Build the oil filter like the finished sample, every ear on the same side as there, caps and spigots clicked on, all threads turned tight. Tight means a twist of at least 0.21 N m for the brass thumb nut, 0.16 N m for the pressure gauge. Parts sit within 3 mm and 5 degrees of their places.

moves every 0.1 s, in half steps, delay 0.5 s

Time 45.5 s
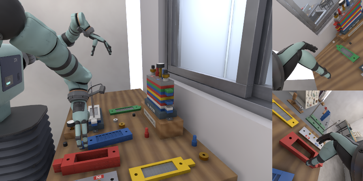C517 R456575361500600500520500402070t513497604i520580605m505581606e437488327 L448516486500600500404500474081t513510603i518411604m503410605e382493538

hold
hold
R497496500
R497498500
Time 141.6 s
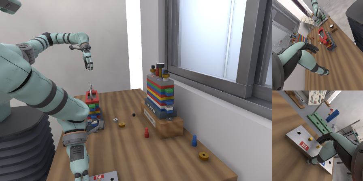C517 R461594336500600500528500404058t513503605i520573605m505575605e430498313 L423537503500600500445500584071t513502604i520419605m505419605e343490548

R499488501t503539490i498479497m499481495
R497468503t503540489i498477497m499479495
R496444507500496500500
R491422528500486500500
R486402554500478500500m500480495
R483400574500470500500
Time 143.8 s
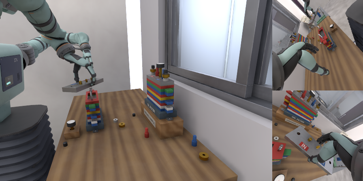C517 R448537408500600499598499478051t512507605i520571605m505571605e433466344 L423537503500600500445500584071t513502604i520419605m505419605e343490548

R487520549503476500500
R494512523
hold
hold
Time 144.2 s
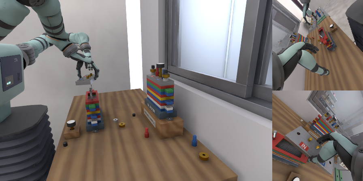C517 R443538433500600499599500516051t512507605i520571605m505571605e437468362 L422537503500600500445500584071t513502604i520419605m505419605e343490548

hold
hold
hold
hold
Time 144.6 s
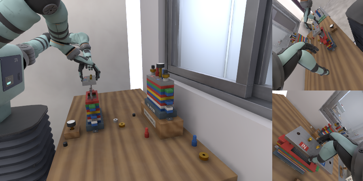C517 R441542440500600499597500526051t512507605i520571605m505571605e439470367 L423537503500600500445500584071t513502604i520419605m505419605e343490548

hold
hold
hold
R497494494
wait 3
R499498499501498501500
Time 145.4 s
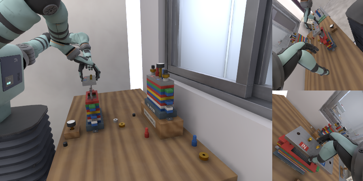C517 R441542440500600500596500526051t512507605i520571605m505571605e439470367 L422537503500600500445500584071t513502604i520419605m505419605e343490548

R500502497504498501500
R500504494504500501500
R499504496
R497502497501500501500
R499502499
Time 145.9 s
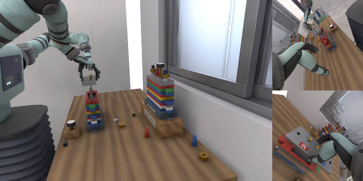C517 R441542440500600500596500526051t512507605i520571605m505571605e439471366 L422537503500600500445500584071t513502604i520419605m505419605e343490548

R499504499
R497504497
R499504496
R499506496
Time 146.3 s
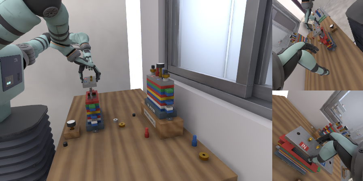C517 R441544440499600502596501527051t512507605i520571605m505571605e440472366 L423537503500600500445500584071t513502604i520419605m505419605e343490548

R497506497
R497504497
R499502499
R499500499
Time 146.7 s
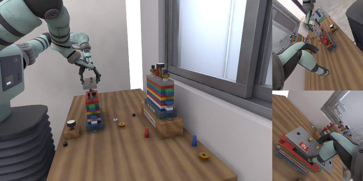C517 R441546440498600502596501527051t512507605i520571605m505571605e440473366 L422537503500600500445500584071t513502604i520419605m505419605e343490548

hold
hold
R499496496
R499512496
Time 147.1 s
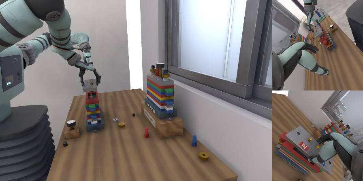C517 R441548440498600502596501527051t512507605i520571605m505571605e441475367 L422537503500600500445500584071t513502604i520419605m505419605e343490548

R497530497
R499534499
R499532499t502532493i499483498m499485497
R497526497t501511500i500494500m500495500
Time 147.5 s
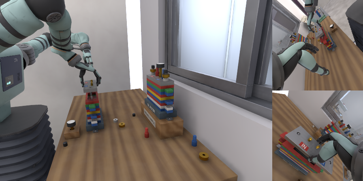C517 R441549440498600502596501527051t512507605i520571605m505571605e441475367 L422537503500600500445500584071t513502604i520419605m505419605e343490548

R497518497t500499500i500501500m500501500
R497506497t500499500i500501500
Rt500499500i500502500m500502500
Rt500499500i500502500m500502500
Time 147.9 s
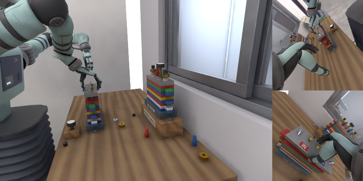C517 R442556440498600502596501527051t512507605i520571605m505571605e443479369 L423537503500600500445500584071t513502604i520419605m505419605e343490548

Rt500495499i500505500m500505500
Rt500491499i500511500m500510500
Rt500493500i500508500m500507500
Rt500497500i500502500m500503500
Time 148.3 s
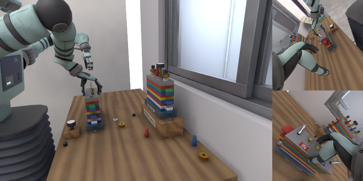C517 R441559440499600502596501527056t512504605i520573606m505573605e444481370 L422537503500600500445500584071t513502604i520419605m505419605e343490548

Ri500498500m500499500
Rt501502500
hold
Rt500501500
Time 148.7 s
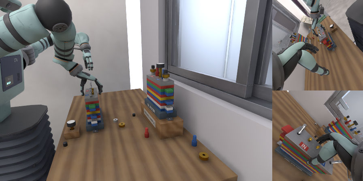C517 R441559440498600502596501527073t512497604i520583606m505582605e444481370 L422537503500600500445500584071t513502604i520419605m505419605e343490548

hold
R499494496
R499474496
R499450499
R499424499
R497408497
R497418497
R497442497
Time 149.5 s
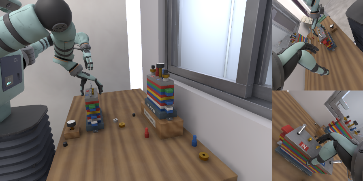C517 R441559440498600502596501527070t513498604i520581606m505581605e443480369 L422537503500600500445500584071t513502604i520419605m505419605e343490548

R499470499
R500490497
R500496497
hold
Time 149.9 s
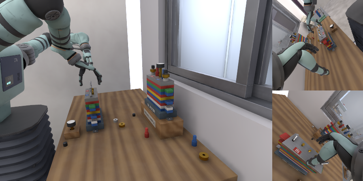C517 R441542440499600503596501527070t513498604i520581606m505581605e439470365 L422537503500600500445500584071t513502604i520419605m505419605e343490548

hold
R497496497 L497494497
Re501508499 Le501508499
Re501514496 Le503518500
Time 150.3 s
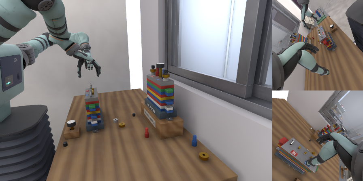C517 R441537440498600502596501527070t513498604i520581606m505581605e438468364 L422537503500600500445500584071t513502604i520419605m505419605e343490548

R500494497e503518494 L500494497e503528500
Re500518494 L500492497501500499500e501530501
Re501524496 Le504534501
R496494499501500499500e503526494 Le504538501
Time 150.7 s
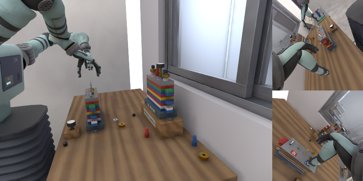C517 R441537440498600502596501527070t513498604i520581606m505581605e438469363 L422537503500600500445500584071t513502604i520419605m505419605e343491547

R497496497e501526496 Le508540503
Re501526496 Le510540501
Re503526497 L497496497e511538503
R497498497e504524499 L497498497e511534503
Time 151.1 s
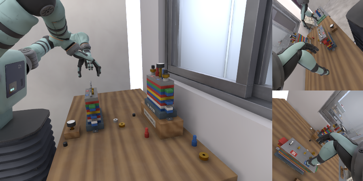C517 R442537440498600502596501527070t513498604i520581606m505581605e438473362 L423537503500600501445500584071t513502604i520419605m505419605e343497548

Re503520500 Le510526501
L499498499
R499498499
hold
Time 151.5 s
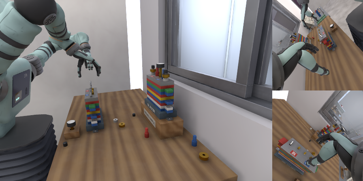C517 R441537440499600503596501527070t513498604i520581606m505581605e438479361 L422537503501600501445500584071t513502604i520419605m505419605e344506548

hold
hold
hold
R504498496500516500500t500502500m500499500
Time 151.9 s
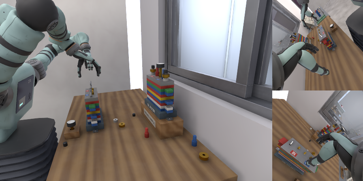C517 R442536440499600503596500527070t513498604i520581606m505581605e438481360 L423537503501600501445500584071t513502604i520419605m505419605e345509548

R511498494500532500500t500508500i500495500m500494500
R520498494500550500500t500513500i500490500m500488500
R528498494500564500500t500513500i500490500m500488500
R531498494497570500500t500511500i500490500m500488500
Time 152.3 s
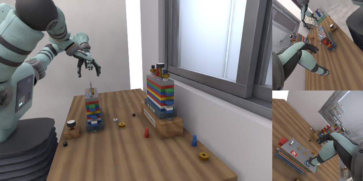C517 R441537440499600503596500527070t513498604i520581606m505581605e438481360 L422537503500600500445500584071t513502604i520419605m505419605e345509548

R531498492497572500500t500504500i500490500m500495500
R531502492499572499500t500503500i500496500m500496500
R530508493499572499500t500499500
R530528493500572500500t501509499i500496499m500494499
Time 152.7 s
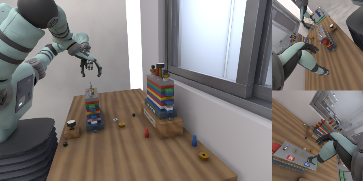C517 R446537439499600503600501491049t513509604i520572606m505570606e436478367 L422537503500600501445500584071t513502604i520419605m505419605e345509548

R531550492500572500500t500501500i500498500m500499500
R533570493500570500500t500507499i500495499m500496499e535562547
R533586493500570500500t499498500i500501500m500502500
R531596492500570500500i500501500
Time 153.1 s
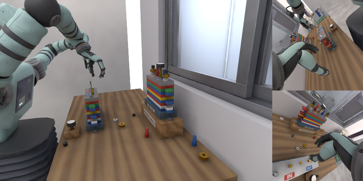C517 R453538438500600501580500440037t513514604i520565606m505564606e434477379 L422537503500600501445500584071t513502604i520419605m505419605e345509548

R530596493500570500500
R528598492500570500500
R525596492500564500500
R518578493500544500500
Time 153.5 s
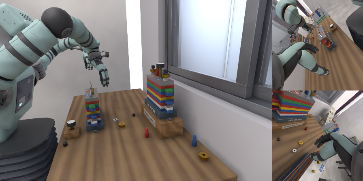C517 R460553437500600501537500407029t513519604i520561605m505561605e440489389 L422537503500600501445500584071t513502604i520419605m505419605e346510548

R510556496501522499500
R503528497503508500500
hold
R497496497501500499500
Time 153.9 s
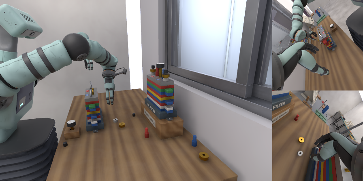C517 R467575436500600499485499401033t512517604i520563605m505563605e448509394 L422537503500600501445500584071t513502604i520419605m505419605e345510548

hold
hold
R499514499
R499530499
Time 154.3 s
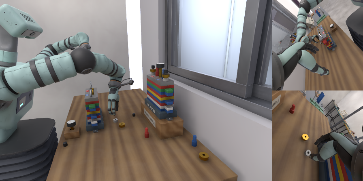C517 R469583436499600500475500403033t512516604i520563605m505563605e450515394 L422537503500600500445500584071t513502604i520419605m505419605e345510548

R497532497
R499530496
R497528497
R497524497
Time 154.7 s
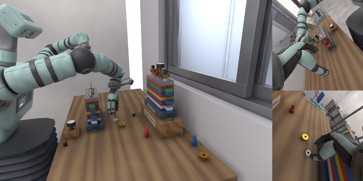C517 R468584436500600500475500403033t512516604i520563605m505563605e450516394 L422537503500600500445500584071t513502604i520419605m505419605e345510548

R499514499
hold
hold
hold
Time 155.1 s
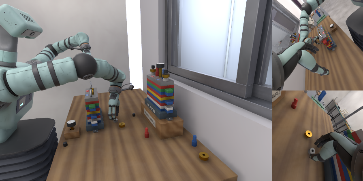C517 R468592436500600500475500403033t512516604i520563605m505563605e451521395 L422537503500600500445500584071t513502604i520419605m505419605e345510548

hold
R499498496t500504500i500495500m500495500
hold
Rt500504500i500495500m500495500
R499498499t500503500i500495500m500495500
Rt500503500i500495500m500495500
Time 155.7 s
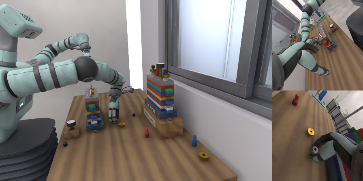C517 R468594436500600500475500403033t512516604i520563605m505563605e451523395 L422537503500600500445500584071t513502604i520419605m505419605e345510548

Rt500503500i500495500m500495500
Rt500503500i500494500m500495500
Rt500504500i500494500m500495500
R497494497t500499500i500498500m500499500
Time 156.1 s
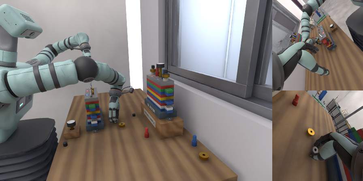C517 R468594436500600500475500403023t513521604i520557605m505557605e451523395 L422537503500600500445500584071t513502604i520419605m505419605e345510548

R497488497t500505499i499498499m500499499
R497474497500498500500t501509497i499497498m500497498
R496456496500496500500t501512497i499496498m500496498
R489428492500484500500e494452489
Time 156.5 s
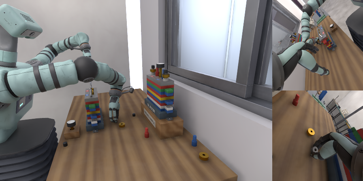C517 R468594436500600500475500403016t513522605i520551606m505552606e451523395 L422537503500600500445500584071t513502604i520419605m505419605e345510548

R482406487500470500500t501509498i499495499m500495498e490432482
R475396483500454500500t501507498i499496499
R467396479499442501500t501508498i499495499
R463396477499436501500t501510498
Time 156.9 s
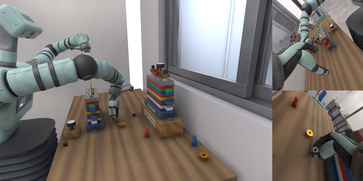C517 R468589436500600500476500403015t513524604i520551605m505552605e451519395 L423537503500600500445500584071t513502604i520419605m505419605e345510548

R463398477500434500500
R463398477500434500500 L499496496500500500500
R462402476497436500500
R451420470497446500500
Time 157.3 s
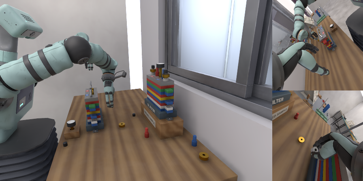C517 R463568433500600501509500400015t513524604i520551605m505552605e447500388 L422537503500600500445500584071t513502604i520419605m505419605e345510548

R443444466499458501500
R455482472499476501500
R473514482
R490518493
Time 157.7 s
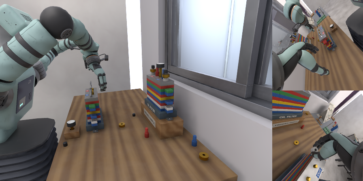C517 R455546428500600500556500417014t513524604i520551606m505552605e438481376 L422537503500600500445500584071t513502604i520419605m505419605e345510548

Rt501509497
Rt501507499i500496499m500496499
hold
hold
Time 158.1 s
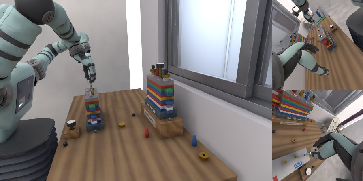C517 R446541423500600500572499430014t513524604i520551606m505552605e434477368 L422537503500600500445500584071t513502604i520419605m505419605e346510548

Rt501508498i499497499
hold
L499498499
R497498497
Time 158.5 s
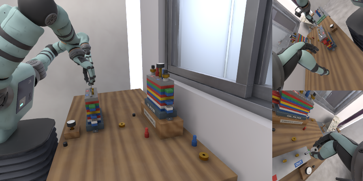C517 R446542423500600499571500430015t513523605i520550606m506552605e434477369 L422537503500600500445500584071t513502604i520419605m505419605e345510548

hold
hold
hold
R500500497e510510499
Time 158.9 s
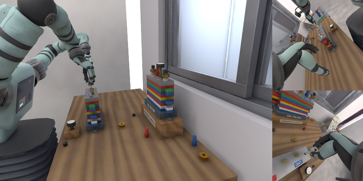C517 R446542423500600499571500430015t513524605i520551606m506552606e434477369 L423537503500600500445500584071t513502604i520419605m505419605e345510548

R500504497e511512500
R500508497
R500508497
R500506497
R497504497
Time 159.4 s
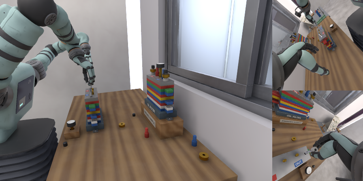C517 R446542423500600499571500430015t513524605i520551606m506552606e435478368 L422537503500600500445500584071t513502604i520419605m505419605e345510548

R497506497
R500508497
R500508497
R499508499
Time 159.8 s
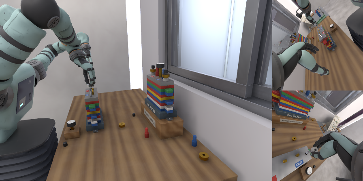C517 R446544423500600499571500430015t513524605i520551606m506552606e436479369 L422537503500600500445500584071t513502604i520419605m505419605e345510548

R497508497
R497508497
R497506497
hold
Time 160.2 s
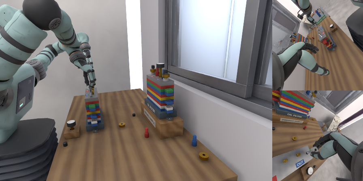C517 R446546423500600499571500430015t513524605i520551606m506552606e437480369 L422537503500600500445500584071t513502604i520419605m505419605e345510548

hold
hold
R500516497
R500532497t500505498i500497499m499497498
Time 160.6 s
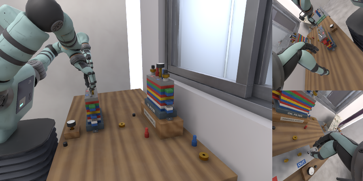C517 R446549423500600499571500430015t513524605i520551606m506552606e438481370 L422537503500600500445500584071t513502604i520419605m505419605e345510548

R499532499t500502500i500499500m500499500
R497524497t500499500i500501500m500501500
R497510497t500499500i500502500m500502500
Rt500499500i500502500m500502500
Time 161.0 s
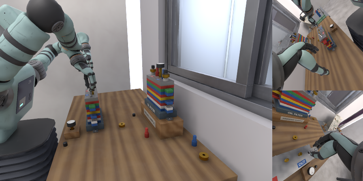C517 R446550423500600499571500430015t513524605i520551606m506552606e439482370 L422537503500600500445500584071t513502604i520419605m505419605e345510548

Rt500498500i500503500m500503500
Rt500495500i500508500m500506500
Rt500492500i499512500m500509500
Rt500494500
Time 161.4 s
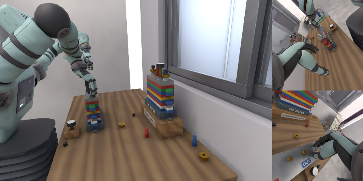C517 R446556423500600499571500430017t513522605i520552606m506553606e441485372 L422537503500600500445500584071t513502604i520419605m505419605e345510548

Ri499507499
R500496497t500501500i500503499 L500498497t500498500i500502500m500502500
R500480494t500501500i500499500 L516504493500496500500t500493500i500508500m500508500
R501456490 L535512487500492500500t500488500i500512500m500512500
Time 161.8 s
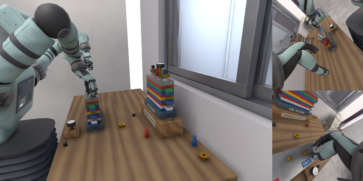C517 R446556423500600499571500430029t513518605i520559606m506559606e441485372 L422537503500600500445500584071t513502604i520419605m505419605e345510548

R509434469 L562522480500486500500t500488500i500512500m500512500
R518422442i500499500 L586532476500480500500t500489500i500511500m500511500
R527434419 L598538473501478499500t500491499i500505500m500505499
R531452407 L602542472501478499500t500501500i500501500m500501500
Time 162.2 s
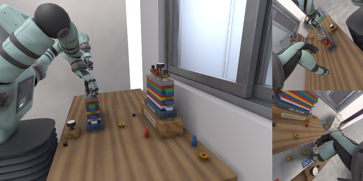C517 R446555422500600499571500430036t513516605i520565605m506563606e441484371 L424538503500600500444500583065t513500605i520422605m505422605e347510548

R528474418500500500500 L603540470500476497500t500498500i500502500m500502500
R520488438 L603540473500476497500t501484497i499509498m500508498
R510496465 L602542475500476497500t500499500i500501500m500501500
L602542475500476497500t500502501i500499501m500499501
